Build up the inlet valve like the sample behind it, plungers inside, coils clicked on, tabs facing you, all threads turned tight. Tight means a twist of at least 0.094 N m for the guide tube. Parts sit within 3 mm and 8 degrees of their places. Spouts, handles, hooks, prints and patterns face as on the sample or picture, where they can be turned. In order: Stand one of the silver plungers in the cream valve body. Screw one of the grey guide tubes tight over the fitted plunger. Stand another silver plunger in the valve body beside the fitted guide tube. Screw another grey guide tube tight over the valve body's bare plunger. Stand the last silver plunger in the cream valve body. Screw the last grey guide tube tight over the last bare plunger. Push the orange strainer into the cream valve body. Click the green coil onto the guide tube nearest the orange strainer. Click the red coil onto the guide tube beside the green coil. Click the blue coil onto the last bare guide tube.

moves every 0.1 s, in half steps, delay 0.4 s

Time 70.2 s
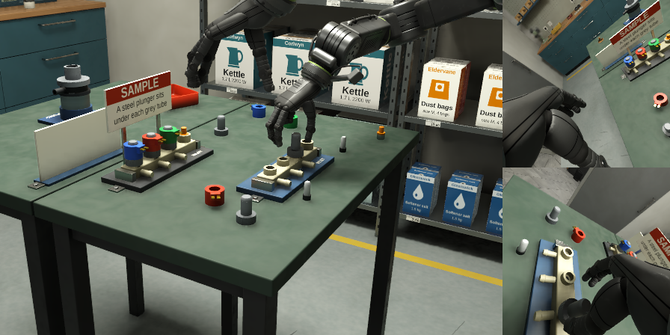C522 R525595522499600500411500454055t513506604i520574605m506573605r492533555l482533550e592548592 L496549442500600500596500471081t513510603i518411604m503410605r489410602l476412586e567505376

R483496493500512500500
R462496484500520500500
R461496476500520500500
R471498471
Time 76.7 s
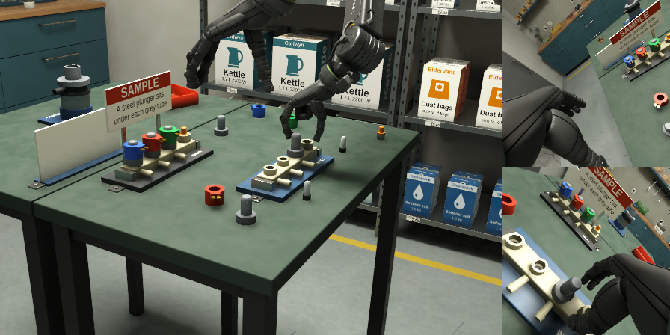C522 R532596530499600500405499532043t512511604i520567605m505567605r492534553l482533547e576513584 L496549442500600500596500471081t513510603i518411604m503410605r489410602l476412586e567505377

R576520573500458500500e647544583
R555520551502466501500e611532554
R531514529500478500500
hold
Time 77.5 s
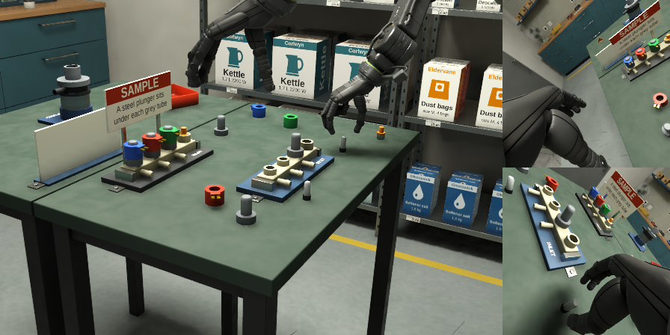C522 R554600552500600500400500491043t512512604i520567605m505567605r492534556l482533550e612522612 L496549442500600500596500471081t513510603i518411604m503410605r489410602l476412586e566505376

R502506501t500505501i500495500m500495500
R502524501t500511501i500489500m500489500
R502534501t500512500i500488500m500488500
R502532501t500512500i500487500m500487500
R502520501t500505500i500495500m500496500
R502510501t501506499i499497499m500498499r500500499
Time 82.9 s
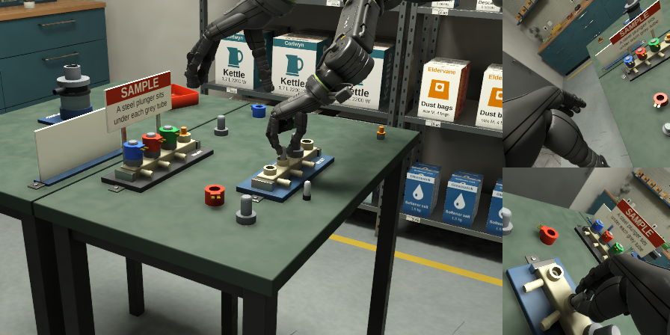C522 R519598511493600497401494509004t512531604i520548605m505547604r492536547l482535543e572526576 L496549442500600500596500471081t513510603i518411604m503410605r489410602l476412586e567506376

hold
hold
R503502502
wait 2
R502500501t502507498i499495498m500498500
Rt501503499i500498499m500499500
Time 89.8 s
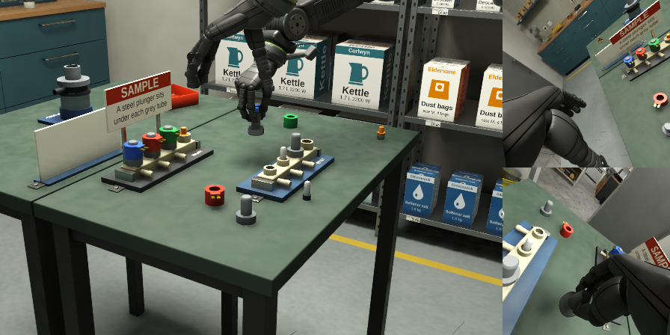C522 R508589533500600500433500425011t512526604i520550605m506550605r492535547l482535543e581522590 L496549442500600500596500471081t513510603i518411604m503410605r489410602l476412586e567506376

R534496436498460499500
R521500461498472499500
Rt502516494
hold
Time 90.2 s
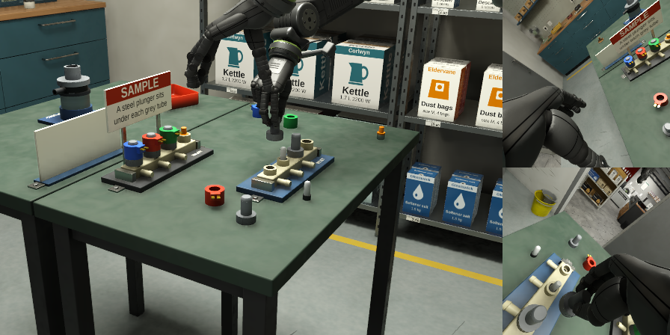C522 R516585515499600501455500411011t512527604i520550605m505550605r492536547l482535543e577522586 L496549442500600500596500471081t513510603i518411604m503410605r489410602l476412586e567506376

hold
hold
Rt502518494i498490496
Rt502519493
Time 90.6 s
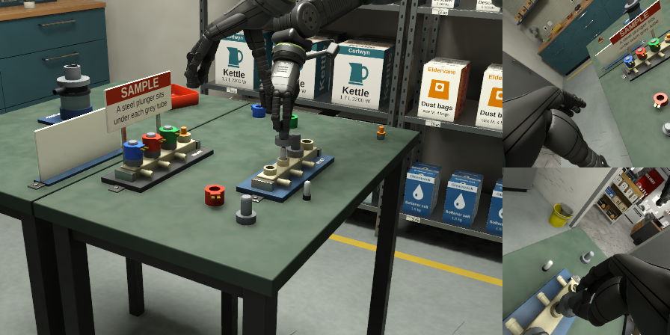C522 R519586510500600500466500406011t512526604i520550605m505550605r492536547l482535543e576524583 L496549442500600500596500471081t513510603i518411604m503410605r489410602l476412586e567506376

hold
R503500502
hold
hold
R502502504496500502500
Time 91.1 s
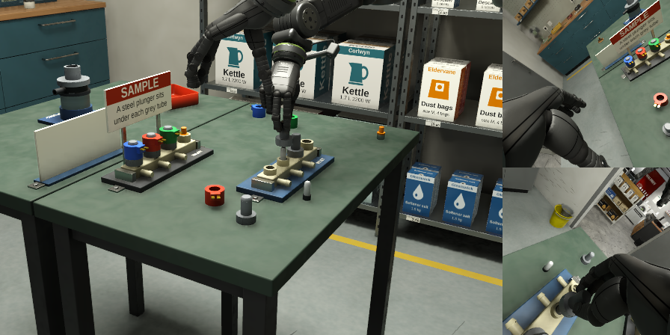C522 R519586510500600500466500406011t512526604i521550605m505550605r492536547l482535543e576524583 L496549442500600500596500471081t513510603i518411604m503410605r489410602l476412586e567506376

R502506504495500504500e502506501
R502510504
R503518502
R503530499
R503542499
R503540499
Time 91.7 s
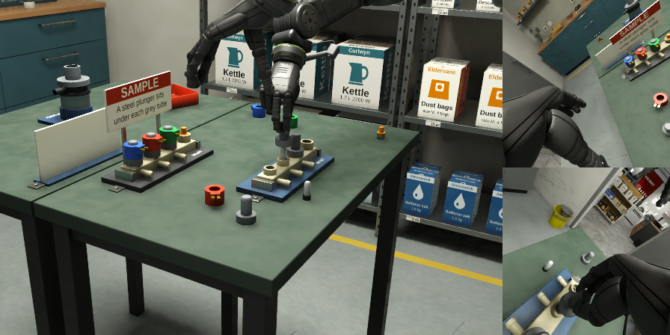C522 R518586511499600498466498406011t512526604i521550605m505550605r492536547l482535543e577525584 L496549442500600500596500471081t513510603i518411604m503410605r489410602l476412586e567505376

R502532501
R503520502
R503512502500506500500
R503508502502532501500
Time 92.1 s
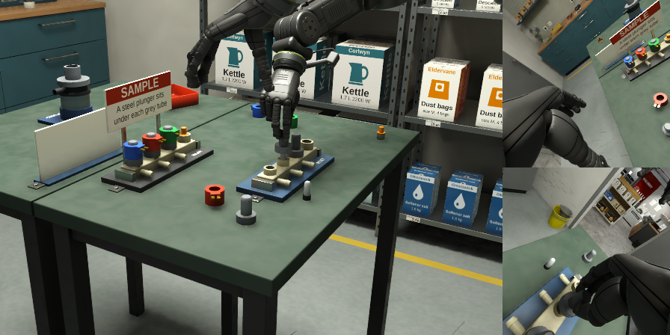C522 R519591510499600498467498406011t512526604i521550605m505550605r492536547l482535543e577528583 L496549442500600500596500471081t513510603i518411604m503410605r489410602l476412586e567505376

R501504503502562501500
R503504502500584500500i497489496m500490496e500464510
R503502502498596499500t502520493
R503502502497602501500
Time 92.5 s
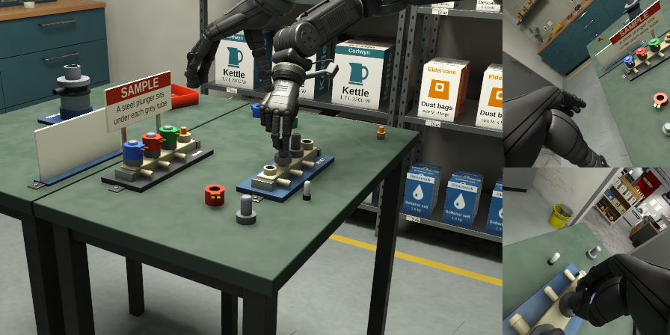C522 R519595510499600498465498406011t512526604i521549605m505550605r492536547l482535543e577529583 L496549442500600500596500471081t513510603i518411604m503410605r489410602l476412586e567505376

R501502503498600503500m499489495
R501502503498574503500t502519493m499490495
R501500503498544503500t502517494
hold
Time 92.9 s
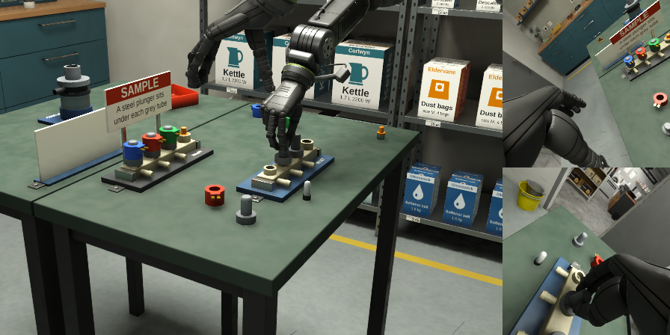C522 R519595511499600500429499429011t512527604i520550605m505551605r492536547l482535543e577526584 L496549442500600500596500471081t513510603i518411604m503410605r489410602l476412586e566505376

R501502503
hold
Rt502519493
Rt501515495i499492497m500494497
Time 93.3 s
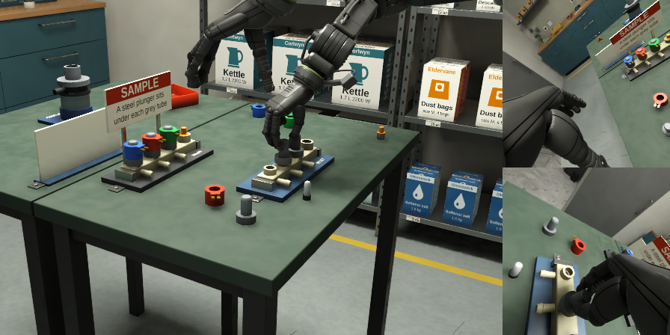C522 R519595510498600499408498460011t512527604i520550605m505550605r492536547l482535543e577531584 L496549442500600500596500471081t513510603i518411604m503410605r489410602l476412586e566505376

R501500503t500505499i500497499m500498499
Rt500499500i500501500m500501500
R501498503t500499500i499501500m500501500
R499498502t500498500i499502500m500502500
R496498499501500498500t500498500i500502500m500502500
R492498497501500496500t500495500i500507500m500506500r500499501l500500501
R491496496t500489500i500512500m500512500l501498502
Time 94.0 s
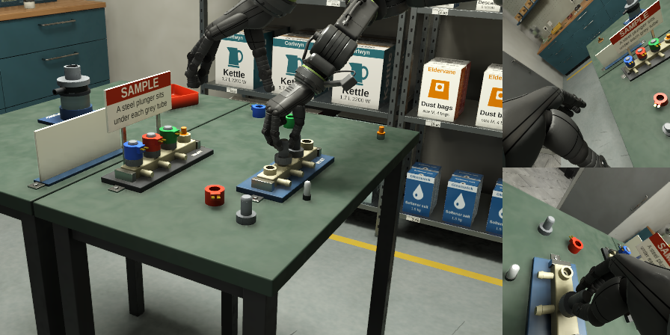C522 R518595511497600499408497462014t512525604i520551605m505551605r492536547l482535543e577531584 L496549442500600500596500471081t513510603i518411604m503410605r489410602l476412586e566505376

R489496495t500482499i500516500m500516500r500500504l500499503
R487496494t500481499i500516500m500517500r500499503l501498504
R487496494t500490500r500499506l500499505
R485496494t500498500
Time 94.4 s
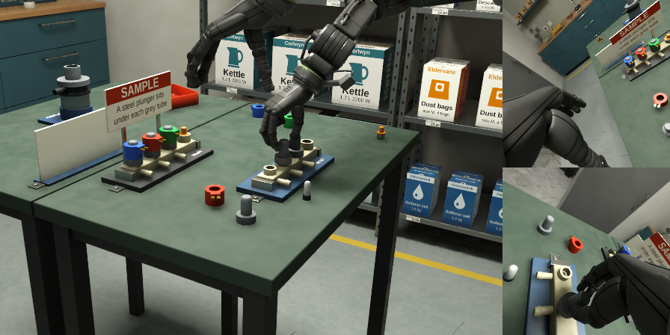C522 R517595510499600500408499462023t513520604i520555606m505555605r492536547l482535543e576531582 L496549442500600500596500471081t513510603i518411604m503410605r489410602l476412586e567505376

R483496493r500499504
R487498487r500500502l500500501
R490498479
R487498477t500503501
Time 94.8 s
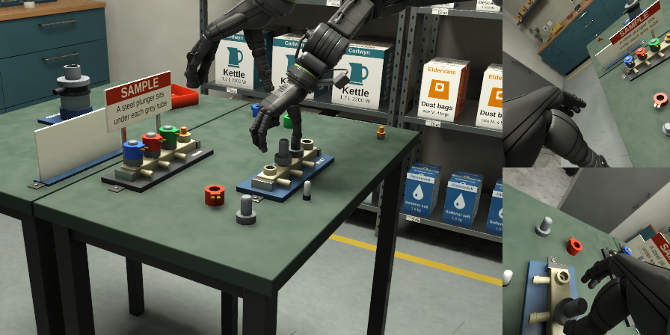C522 R515594509500600500408500462058t513502604i520573606m505573605r492534552l482532548e575530580 L496549442500600500596500471081t513510603i518411604m503410605r489410602l476412586e567506376

R481498478
R473500486t500507501
R470500499t499510501
R473500511500500500500t497512501
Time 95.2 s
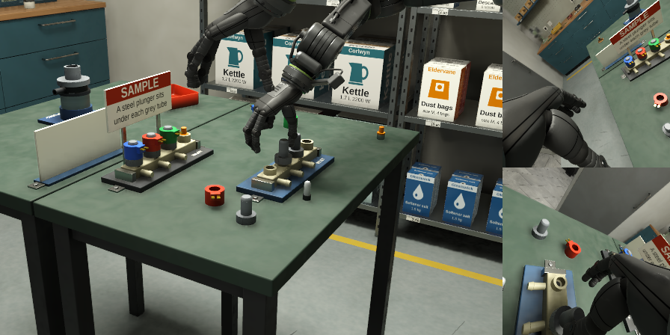C522 R513594507500600500408500462061t512500604i520573606m505574605r492534555l482532550e573531578 L496549442500600500596500471081t513510603i518411604m503410605r489410602l476412586e567506376

R482500524t494509500
R496500531t493506499
R511498529
R523498520t500496500
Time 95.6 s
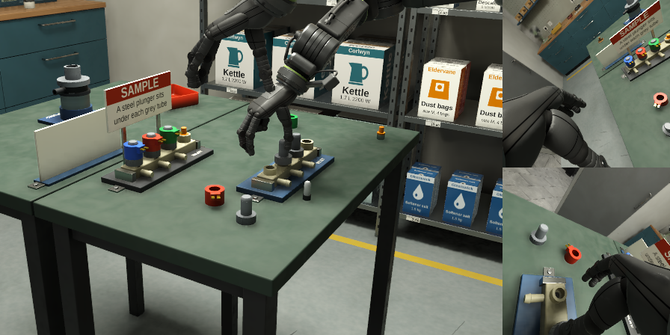C522 R509594504500600500407500462058t518503605i520573606m505574605r492534555l482532550e572531574 L496549441500600500596500471081t513510603i518411604m503410605r489410602l476412586e566505376

R530498513t501494500
R530500501t503492500e505496511
R530500491t504491500
R522500481t506492500
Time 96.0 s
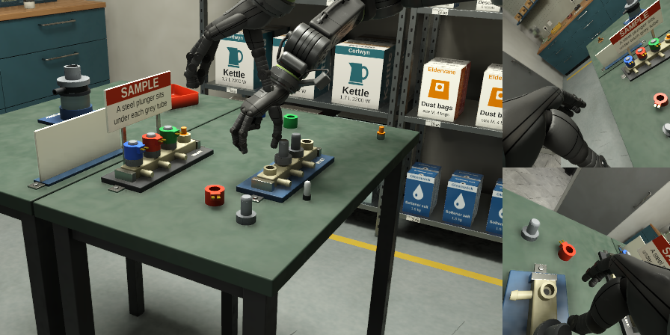C522 R508595509500600500407500462050t511511604i520573606m505574605r492534555l482532550e573531577 L496549442500600500596500471081t513510603i518411604m503410605r489410602l476412586e567505376

R514500473t508495500
R497500472
R484498474t507502501
R474500485t504504501
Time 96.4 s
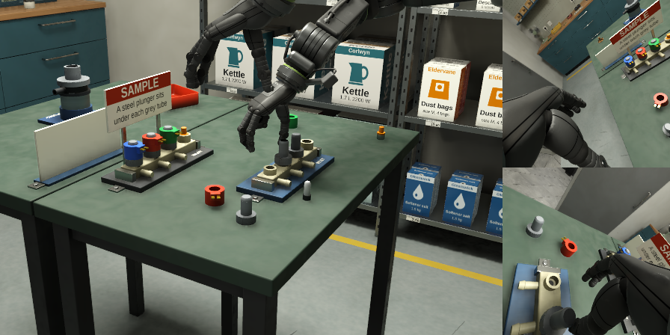C522 R511595509500600500408500462057t507504604i520573606m505574605r492534555l482532550e574530579 L496549442500600500596500471081t513510603i518411604m503410605r489410602l476412586e567506376

R471500497t501506501
R476500510t498508501
R484498523t496507500
R497498529t494505500
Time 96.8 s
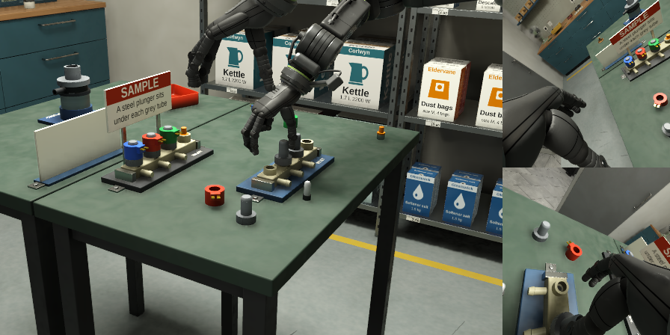C522 R511595505500600500408500462063t517498604i520573606m505574605r492534555l482532550e572531575 L496549442500600500596500471081t513510603i518411604m503410605r489410602l476412586e567506376

R511500529t492502499
R522500525t492499499
R530500516t494495499
R534500504t497492500
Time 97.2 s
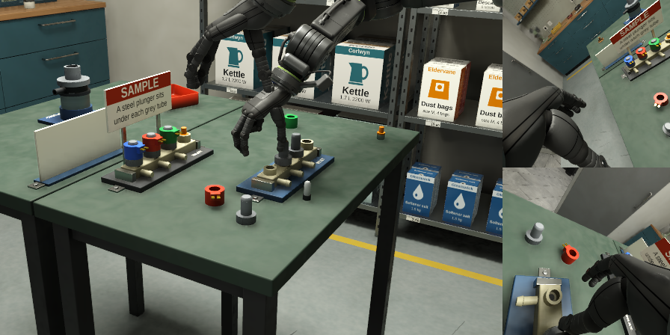C522 R507595506500600500407500462054t519507605i520573606m505574605r492534555l482532550e572531575 L496549442500600500596500471081t513510603i518411604m503410605r489410602l476412586e567506376

R532500492t500491500
R522500481t502491500
R512500475t505493500
R497500472t507497501e487500477
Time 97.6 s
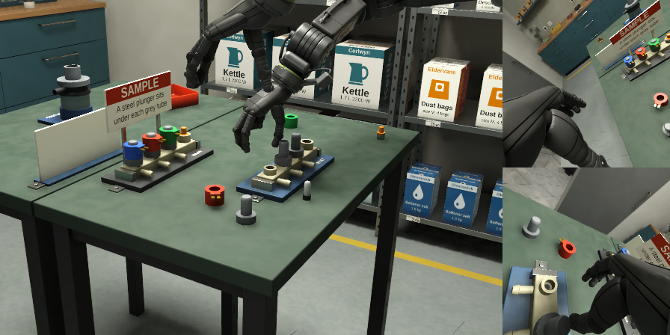C522 R509595510500600500407500462049t509512604i520573606m505574605r492534555l482532550e574531579 L496549442500600500596500471081t513510603i518411604m503410605r489410602l476412586e567506376

R485498475t508500501e483496472
R477498480t509504501
R476500486t506508501
R500500483t501510501
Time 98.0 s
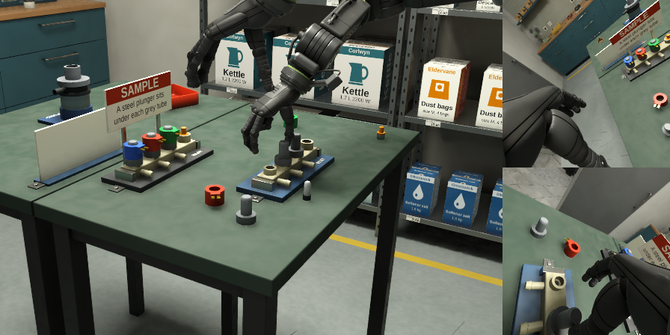C522 R513595507500600500408500462061t506500603i520573606m505574605r492534555l482532550e574531578 L496549442500600500596500471081t513510603i518411604m503410605r489410602l476412586e567506376

R529500486t498509500
R555500518500490500500t497505500
R562500554500480500500t497501500
R551500561500480500500t497499500e537486564
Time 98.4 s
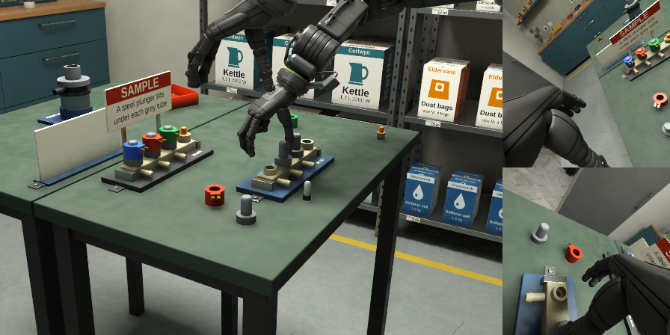C522 R509595504500600500407500462061t517500604i520573606m505574605r492534555l482532550e571531574 L496549442500600500596500471081t513510603i518411604m503410605r489410602l476412586e567506376

Rt498498500
R514500519t499499500
hold
hold
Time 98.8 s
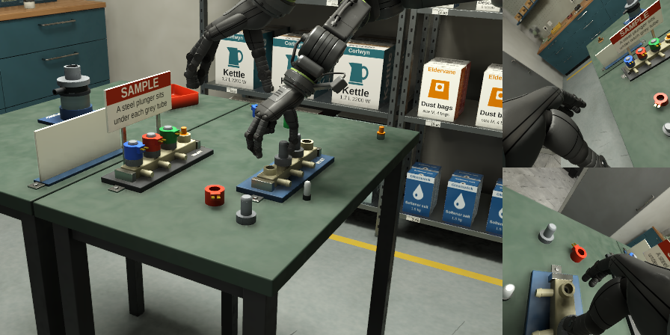C522 R516595507500600500410500457055t514506605i520573606m505574605r492534555l482532550e576531581 L496549442500600500596500471081t513510603i518411604m503410605r489410602l476412586e567506376

hold
R503518502500484500500t500503500i500498500m500497500
R503536502500470500500t500508500i500493500m500492500
R503540502500458500500t500512500i500489500m500488500
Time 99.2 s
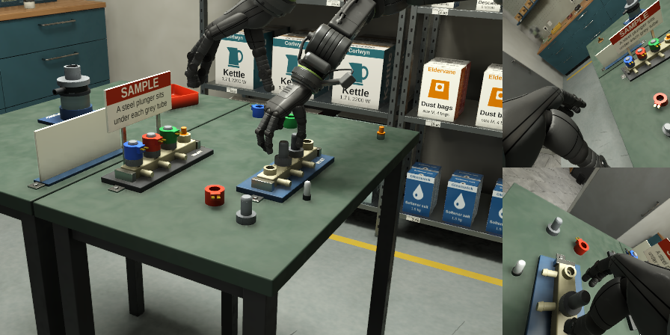C522 R518595510500600500412500453056t513505605i520573606m505574605r492534555l482532550e577530584 L496549442500600500596500471081t513510603i518411604m503410605r489410602l476412586e567505376

R502528501499456502500t500511500i500489500m500488500
R502514501499466502500t500510500i500488500m500488500
Rt500510500i500489500m500490500
Rt500509500i500497500m501500500
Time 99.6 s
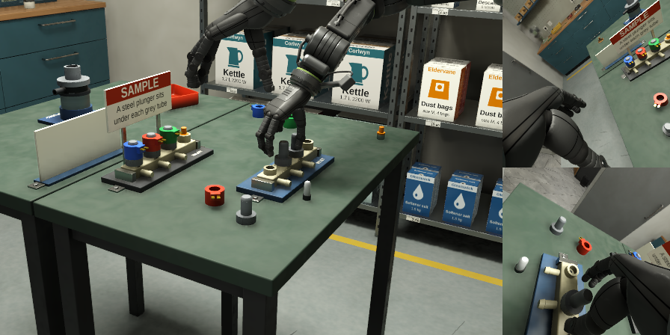C522 R519599511500600500416500446047t513509605i520569606m505569605r492534555l482532550e577530583 L496549442500600500596500471081t513510603i518411604m503410605r489410602l476412586e567505376

Rt500509497i499495498m500497498r500500499
Rt501520493i499490496m500492496r500500497l501501498
R502500501500504500500t503528489i498484495m499486494
R504500501500530500500t503526490
